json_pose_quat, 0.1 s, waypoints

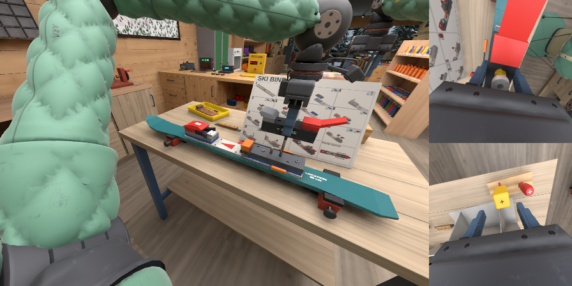R 976 -88 1139, 0 0 -100, 5 -100 0, 68. L 537 67 1046, 0 0 -100, -100 0 0, 52. Base. Camera 137 49 1222, 70 45 -55, 54 -84 0
{"right": {"position": [0.976, -0.088, 1.139], "rotation": [0.001, 1.000, 0.026, 0.000], "gripper": 0.068}, "left": {"position": [0.537, 0.067, 1.046], "rotation": [0.000, -0.709, 0.705, 0.000], "gripper": 0.052}, "base": [0.000, 0.000, 0.000]}

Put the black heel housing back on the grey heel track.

{"right": {"rotation": [-0.001, 1.000, 0.027, 0.001]}, "left": {"position": [0.538, 0.067, 1.036], "rotation": [-0.001, -0.705, 0.710, -0.003], "gripper": 0.042}}
